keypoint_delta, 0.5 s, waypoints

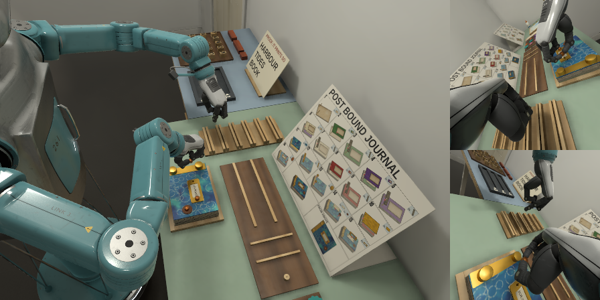R -94 692 570, 0 100 0, 73 0 68, 1, tips 18 34 105, 19 57 108, 6 45 65. L -28 667 736, 0 100 0, -68 0 74, 0, tips 21 -44 80, 18 -48 125, 6 -44 75. Base. Camera 781, 0 74 67, 100 -1 0

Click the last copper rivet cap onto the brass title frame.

R506528463500500506500500490t500502499i501497498m500500500 L500501500500500501500500500t500500500i500500500m500500500 B500500499
